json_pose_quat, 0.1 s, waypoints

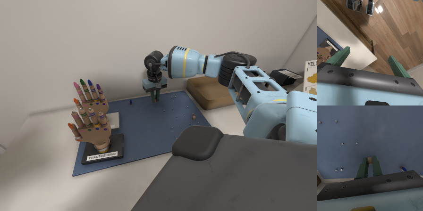R 524 -488 70, 1 0 -100, 46 89 0, 14. L 322 173 367, 0 0 -100, 0 100 0, 110. Base. Head -52 40. Camera 177 -68 487, 47 -61 -64, -79 -61 0
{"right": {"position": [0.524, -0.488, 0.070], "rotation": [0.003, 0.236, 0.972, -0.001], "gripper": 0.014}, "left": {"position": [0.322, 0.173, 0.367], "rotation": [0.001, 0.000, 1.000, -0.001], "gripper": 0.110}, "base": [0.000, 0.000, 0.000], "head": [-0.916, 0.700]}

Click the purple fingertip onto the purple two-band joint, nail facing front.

{"right": {"position": [0.522, -0.466, 0.086], "rotation": [0.004, 0.306, 0.952, -0.003], "gripper": 0.000}, "left": {"position": [0.322, 0.174, 0.366], "rotation": [0.000, 0.000, 1.000, 0.000]}, "base": [0.000, 0.000, 0.001], "head": [-0.915, 0.696]}
